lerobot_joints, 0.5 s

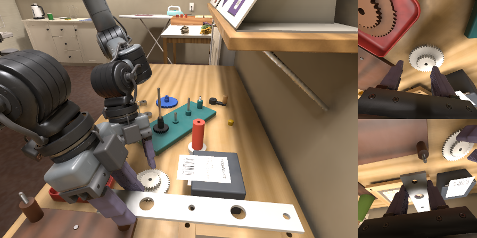R joints -34 3 -2 134 -1 -75 5, 327 -240 134, 42 0 -91, 0 100 0, 42. L joints 13 9 -61 99 -44 -72 54, 294 -105 61, 20 -27 -94, 80 60 0, 61. Torso joints 786. Base. Camera 422 -420 409, -8 84 -54, 100 9 0
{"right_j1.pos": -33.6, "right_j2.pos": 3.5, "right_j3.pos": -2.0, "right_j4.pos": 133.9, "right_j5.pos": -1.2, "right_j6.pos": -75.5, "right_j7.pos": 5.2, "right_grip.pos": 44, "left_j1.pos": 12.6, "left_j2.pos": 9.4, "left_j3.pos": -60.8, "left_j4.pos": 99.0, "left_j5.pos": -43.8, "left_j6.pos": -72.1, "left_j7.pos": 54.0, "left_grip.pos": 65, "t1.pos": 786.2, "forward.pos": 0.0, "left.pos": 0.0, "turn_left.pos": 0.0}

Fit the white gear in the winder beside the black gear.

{"right_j1.pos": -33.7, "right_j2.pos": 3.4, "right_j3.pos": -1.9, "right_j4.pos": 134.1, "right_j5.pos": -1.3, "right_j6.pos": -75.2, "right_j7.pos": 5.1, "right_grip.pos": 34, "left_j1.pos": 15.8, "left_j2.pos": 9.1, "left_j3.pos": -62.5, "left_j4.pos": 94.4, "left_j5.pos": -38.1, "left_j6.pos": -69.7, "left_j7.pos": 54.9, "left_grip.pos": 65, "t1.pos": 786.1, "forward.pos": -0.1, "left.pos": 0.1, "turn_left.pos": 0.0}
